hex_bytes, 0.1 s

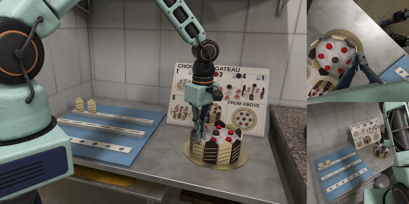R 159 356 685, 2 100 2, -81 3 -58, 3. Base. Camera 1251, 1 33 94, 100 -2 0

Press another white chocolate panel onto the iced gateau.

7FC7ED8007FE8007F2FFF800800800
